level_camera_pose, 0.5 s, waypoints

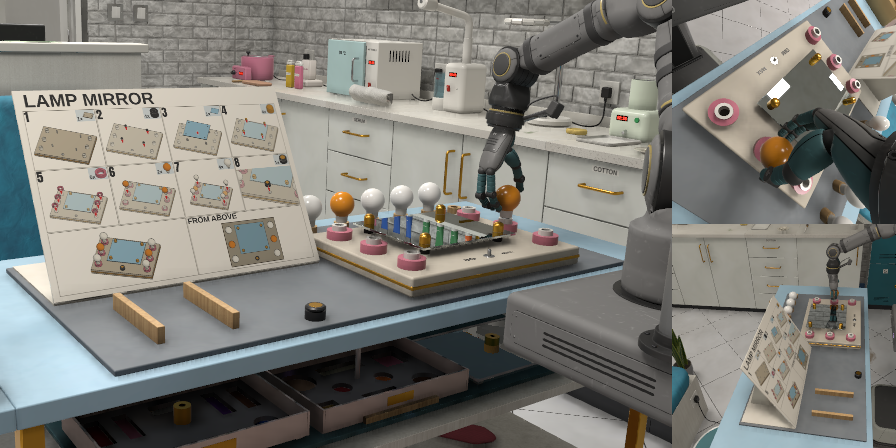R 305 291 1421, 38 89 25, -74 46 -49, 48, tips 13 9 105, 20 70 105, 5 69 105. Base. Camera 1234, 1 24 97, 100 -4 0
R576573605538589525426546451048t500500500i500500500m500500500 B500500500

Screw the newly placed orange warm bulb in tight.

R577573605484589542532545417049
